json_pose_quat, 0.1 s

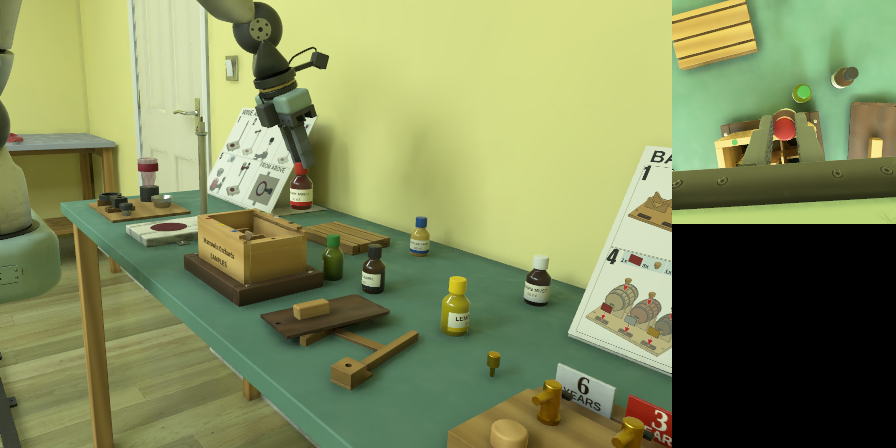R 509 -179 213, 37 -3 -93, -7 -100 0, 22. Camera -11 -947 332, 60 77 -24, 79 -61 3
{"arm": {"position": [0.509, -0.179, 0.213], "rotation": [0.008, 0.981, -0.033, 0.191], "gripper": 0.022}}

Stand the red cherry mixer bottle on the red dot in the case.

{"arm": {"position": [0.470, -0.144, 0.219], "rotation": [0.003, 0.982, -0.021, 0.188], "gripper": 0.000}}
